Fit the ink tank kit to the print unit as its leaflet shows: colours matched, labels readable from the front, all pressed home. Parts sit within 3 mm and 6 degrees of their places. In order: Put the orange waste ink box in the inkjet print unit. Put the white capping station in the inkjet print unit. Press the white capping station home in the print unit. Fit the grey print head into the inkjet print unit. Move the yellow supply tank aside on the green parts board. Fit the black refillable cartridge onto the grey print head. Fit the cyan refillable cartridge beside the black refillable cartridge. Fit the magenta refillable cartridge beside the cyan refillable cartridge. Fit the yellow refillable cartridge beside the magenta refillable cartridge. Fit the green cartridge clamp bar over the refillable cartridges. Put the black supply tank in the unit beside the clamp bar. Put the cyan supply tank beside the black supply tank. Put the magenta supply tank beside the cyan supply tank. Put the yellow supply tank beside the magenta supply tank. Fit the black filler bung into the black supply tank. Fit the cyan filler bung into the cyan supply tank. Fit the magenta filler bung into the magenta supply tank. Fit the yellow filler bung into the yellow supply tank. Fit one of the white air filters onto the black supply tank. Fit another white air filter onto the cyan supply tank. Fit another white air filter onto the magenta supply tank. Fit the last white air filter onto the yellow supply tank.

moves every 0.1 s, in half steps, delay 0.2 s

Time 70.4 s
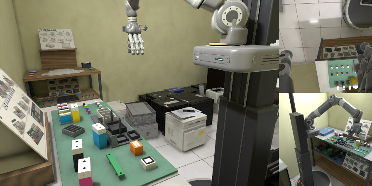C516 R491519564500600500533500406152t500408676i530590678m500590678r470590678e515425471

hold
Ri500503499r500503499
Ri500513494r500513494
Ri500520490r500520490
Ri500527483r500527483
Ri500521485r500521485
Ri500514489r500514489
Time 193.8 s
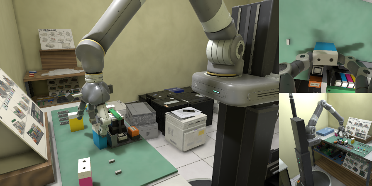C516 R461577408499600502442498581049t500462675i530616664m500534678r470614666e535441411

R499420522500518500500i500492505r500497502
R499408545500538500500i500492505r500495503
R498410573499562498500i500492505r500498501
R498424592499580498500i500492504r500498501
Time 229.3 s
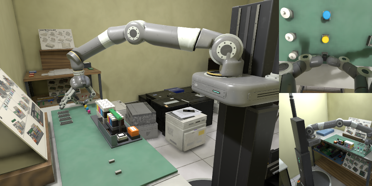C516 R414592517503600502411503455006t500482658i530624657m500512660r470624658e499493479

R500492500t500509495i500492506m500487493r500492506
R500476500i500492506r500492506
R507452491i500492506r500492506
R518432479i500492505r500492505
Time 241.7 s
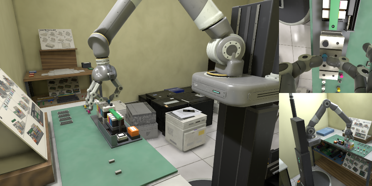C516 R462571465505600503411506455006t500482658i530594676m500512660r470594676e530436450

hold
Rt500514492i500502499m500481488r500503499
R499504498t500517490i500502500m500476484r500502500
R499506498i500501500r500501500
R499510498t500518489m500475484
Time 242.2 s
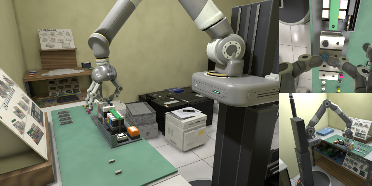C516 R462571465505600503411506455006t500482658i530594676m500512660r470594676e530436450

R499512498i500499501r500499500
R497514499
R497518499
R499518498
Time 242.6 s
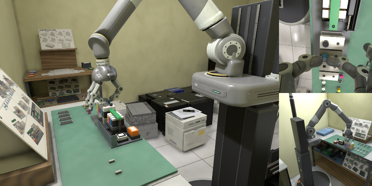C516 R462571465505600503411506455006t500482658i530596676m500511660r470595676e530436450

R499520498
R499518498
R499518498
hold
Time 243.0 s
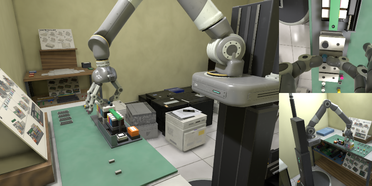C516 R462573465505600503411506455006t500482658i530595676m500512660r470595676e529437450

hold
R499514498t500509495m500486492
R499508498t500500501m500499500
R499504498t500498500m500501500
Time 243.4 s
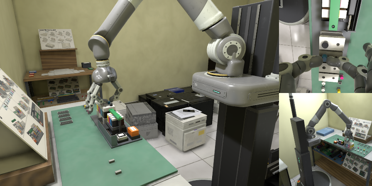C516 R462573465505600503411506455006t500482658i530595676m500512660r470595676e529437450

R500500500t500497500m500503500
R500496500t500496500m500505500
R500492500t500492500i500508496m500510500r500508496
R502488499t500495500i500517491r500519490
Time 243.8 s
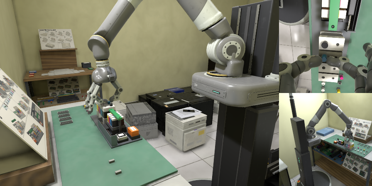C516 R461573465505600503411506454011t500479658i530595676m500514660r470595676e529436450

R502482499t500498500i500521487r500520488
R500480500i500518487r500518488
R500480500r500512491
R500488500i500508493r500508494
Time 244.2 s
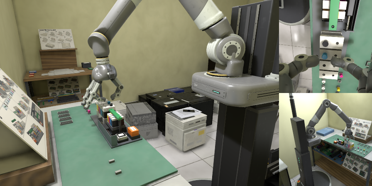C516 R462569465505600503411506455023t500475658i530614666m500522660r470614666e531435450

R500496500i500508493
Rr500501498
Rr500502498
R497498503r500504497
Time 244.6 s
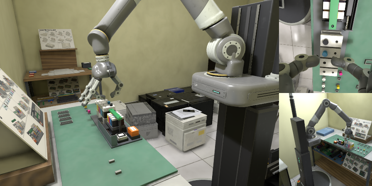C516 R462567465505600503411506455024t500475658i530619662m500522660r470623659e532434450

R481492513i500505496r500503497
R459490529r500502498
R432502549499500503500r500501499
R412518562i500501499
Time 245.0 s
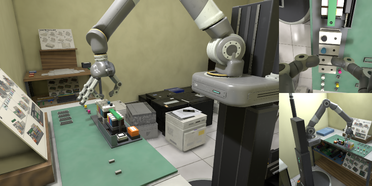C516 R459566467505600503411506454024t500475658i530623659m500522660r470624658e531435450

R405538567499500503500
R408556564
R427570553499500503500
R447576537
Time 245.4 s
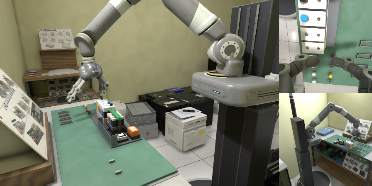C516 R440572481505600502411505454024t500475658i530625657m500522660r470624657e519446457

R472560518
R489540506
R498518501
hold
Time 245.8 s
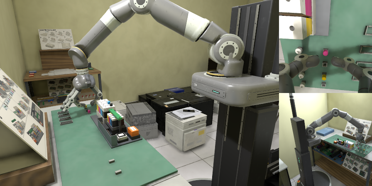C516 R430586487505600501411505455024t500475658i530625657m500522660r470624657e507463463

hold
R499500498501500502500
R500500500
hold
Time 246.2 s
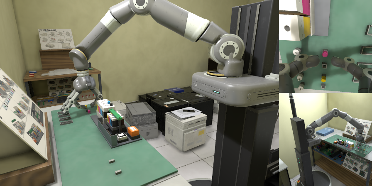C516 R430587488504600502411504454024t500475658i530625657m500522660r470624657e506464463

hold
hold
R501508497
R501516497
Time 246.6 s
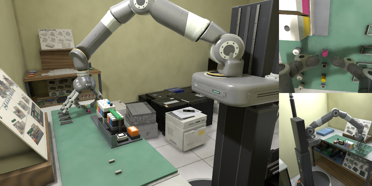C516 R430587488503600502411504454024t500475658i530625657m500522660r470624657e507464463

R499520498
R500516500
R501512502
R500508500
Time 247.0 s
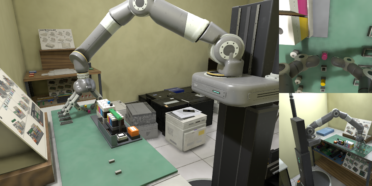C516 R430591487503600502411504455024t500475658i530625657m500522660r470624657e506465463

hold
hold
hold
Rt500505500m500496501
hold
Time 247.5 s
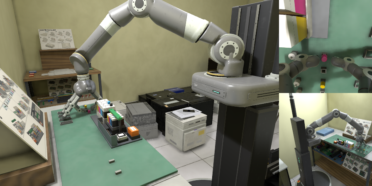C516 R430592487503600502411504454024t500475658i530625657m500522660r470624657e505466463

Rt500505500m500495500
Rt500504500m500494500
Rt500503500m500494500
Rt500503500m500495500
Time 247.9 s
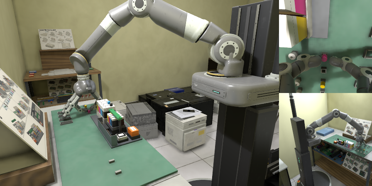C516 R430592487503600502411504454014t500480658i530625657m500518660r470624657e505466463

Rt500499499m500494499
Rm500494499
Rt500502498i500499501m500497498r500499501
Rt500504498i500496503m500497498r500496504
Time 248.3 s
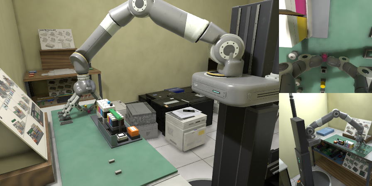C516 R430592487503600502411504454007t500481658i530625657m500511660r470624657e505466463

R503498501t500506498i500495504m500496498r500493506
R501484502i500494505m500495497
R500466500t500506498i500492506m500493497
R502440499t500506497i500492506m500492496r500495504
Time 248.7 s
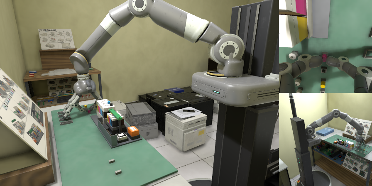C516 R430591487503600502411504454006t500482658i530620661m500511660r470620662e505466463

R505420496t500507496i500492506m500491495r500494505
R523418488i500492505m500490494r500494504
R548428475498502501500
R577446461t500508496i500495503m500488494
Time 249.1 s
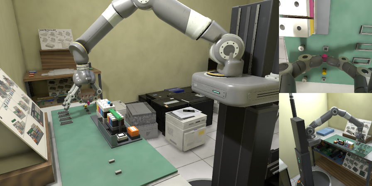C516 R432575486503600502411503454006t500482658i530610668m500512660r470613667e512455461

R595462450498500501500i500494503m500488493r500495503
R593482451t500509495i500493504m500487493r500492505
R579498458498500501500
R550514474t500510495i500495503m500486492r500493504
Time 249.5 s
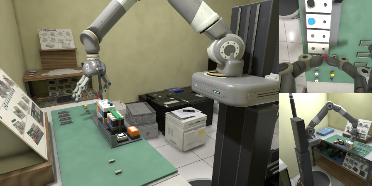C516 R451566476501600501411501455006t500482659i530602673m500511661r470607670e527439456

R524518490
R507514495i500496502r500496502
Rr500496502
R502500499
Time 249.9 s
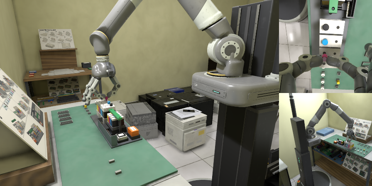C516 R458569473500600500411500455006t500482659i530598675m500512661r470601674e531436455

hold
hold
R498502501i500499500r500498501
R498504501502500499500
R500506500
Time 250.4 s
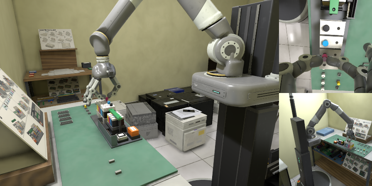C516 R458569473501600500411501455006t500482659i530596676m500512661r470597675e531436455

R500506500
R501504502
R500504500
R500504500
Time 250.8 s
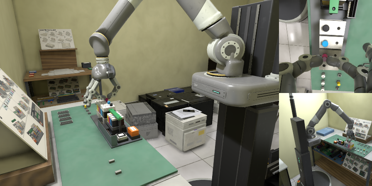C516 R458570473501600501411501455006t500482659i530595676m500512661r470596676e530436455

hold
hold
R497504499t500514491i500502499m500479487r500500499
R495504498t500517489i500501499m500475483
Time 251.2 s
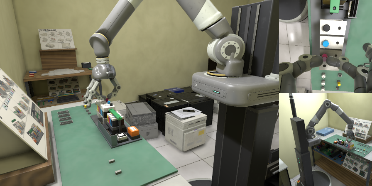C516 R458571473501600501411501455006t500482659i530595676m500512661r470596676e530436455

R495506498m500474482
R497510499i500499500r500499500
R497512499
R497516499
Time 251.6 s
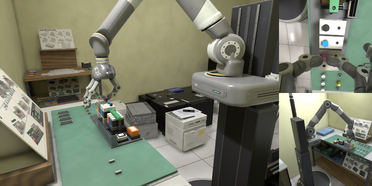C516 R458571473501600501411501455006t500482659i530595675m500511661r470596675e529437455

R497518497
R497518497
R497520497
R497524497
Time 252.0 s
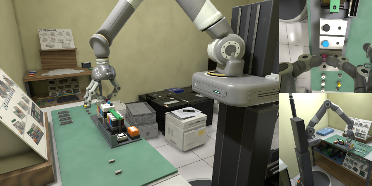C516 R458572473501600501411501455006t500482659i530595676m500511660r470594676e529437455

R497524497
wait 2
R497516497
R497510497
R497504497
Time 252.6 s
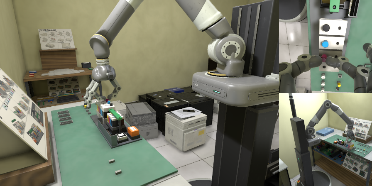C516 R458572473501600501411501455006t500481658i530595676m500510659r470594676e528437455

R497502497
R497500499
R497500499
hold
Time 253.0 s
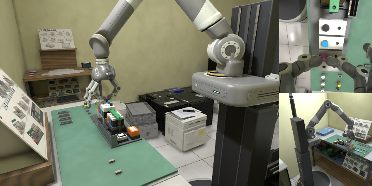C516 R458572473501600501411501455006t500481659i530595676m500510660r470594676e529437455

hold
hold
R499502496
hold
R497506497
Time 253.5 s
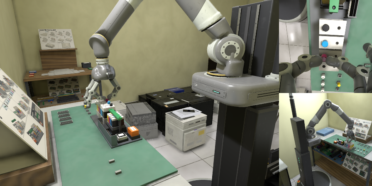C516 R458572473501600501411501455006t500481659i530595676m500510660r470594676e529437455

R497508497
R497510497
R497514497
R497518497
